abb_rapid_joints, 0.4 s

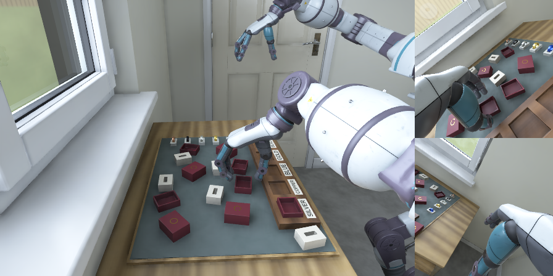R joints 81 99 -22 118 -89 73 -154, 589 -512 264, 0 0 -100, 100 0 0, 119, tips 21 -14 152, 30 130 154, 6 130 155. L joints 120 41 -82 119 53 -80 67, 724 30 57, 0 -1 -100, -98 21 0, 54, tips 21 -21 153, 34 -95 154, 9 -95 154. Torso joints 273. Base. Camera 843 619 452, -4 -90 -44, -100 5 -1
T_ROB_R: MoveAbsJ [81.0,98.9,-21.7,118.4,-88.7,73.5,-154.1], vmax, fine, tool0;
T_ROB_R: g_MoveTo 119.0;
T_ROB_R: Set_thumb [21.3,-13.6,151.9];
T_ROB_R: Set_index [29.9,129.6,153.6];
T_ROB_R: Set_middle [5.8,130.3,154.5];
T_ROB_L: MoveAbsJ [119.6,40.8,-82.1,118.7,53.2,-79.7,67.0], vmax, fine, tool0;
T_ROB_L: g_MoveTo 54.1;
T_ROB_L: Set_thumb [21.4,-20.8,153.1];
T_ROB_L: Set_index [33.6,-95.3,154.4];
T_ROB_L: Set_middle [9.3,-95.2,154.1];
Set_torso [273.1];
Set_base [0.0,0.0,0.0];

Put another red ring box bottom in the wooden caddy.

T_ROB_R: Set_thumb [21.2,-13.5,151.9];
T_ROB_R: Set_index [30.0,129.5,153.6];
T_ROB_L: MoveAbsJ [118.6,40.8,-82.7,118.6,52.3,-79.6,67.0], vmax, fine, tool0;
T_ROB_L: g_MoveTo 52.6;
T_ROB_L: Set_thumb [21.4,-22.8,153.1];
T_ROB_L: Set_index [33.6,-94.3,154.4];
T_ROB_L: Set_middle [9.3,-94.2,154.1];
Set_base [0.2,0.1,0.0];
